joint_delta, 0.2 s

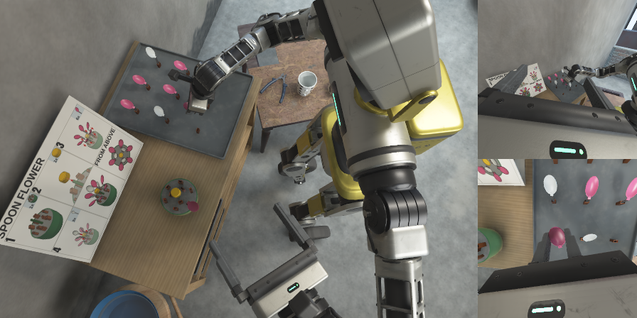R joints 25 34 -35 115 26 -99 52, 448 -205 145, 37 -8 -93, -19 -98 1, 27. L joints 6 74 40 124 -43 63 -34, 332 233 578, 43 -89 -17, -90 -40 -19, 110. Torso joints 475. Base. Camera 356 283 1113, -4 -29 -96, -99 12 0

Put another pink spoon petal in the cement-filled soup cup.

R554433456446484502473490 L500499500500500500499500 B500500500
